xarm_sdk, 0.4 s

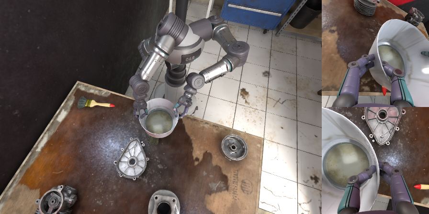R 283 -349 137, 32 -23 -92, -42 -90 8, 0, tips 0 -3 94, 8 4 96, -8 3 96. L 350 -199 135, 43 -67 -61, -64 -70 31, 0, tips 0 5 95, 8 -4 96, -8 -5 96. Camera 556 -371 796, -38 17 -91, 44 90 -1
right.set_servo_cartesian([283.3, -349.3, 136.6, 175.0, -22.8, -23.2])
right.set_gripper_position(0)
right.move_thumb(0.0, -3.0, 94.4)
right.move_index(7.6, 3.6, 95.9)
right.move_middle(-7.6, 3.2, 95.8)
left.set_servo_cartesian([350.4, -199.2, 134.9, 152.7, -47.0, -21.6])
left.set_gripper_position(0)
left.move_thumb(0.0, 4.7, 95.1)
left.move_index(7.6, -4.2, 95.9)
left.move_middle(-7.6, -5.0, 96.3)

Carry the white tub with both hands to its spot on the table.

right.set_servo_cartesian([367.6, -299.3, 135.6, 175.1, -23.2, -12.9])
right.move_thumb(0.0, 25.3, 68.6)
right.move_index(7.6, -25.2, 68.6)
right.move_middle(-7.6, -24.4, 72.0)
left.set_servo_cartesian([405.6, -140.5, 135.1, 151.8, -47.0, -11.3])
left.set_gripper_position(2)
left.move_thumb(0.0, -26.1, 62.3)
left.move_index(7.6, 23.0, 73.8)
left.move_middle(-7.6, 23.9, 72.4)
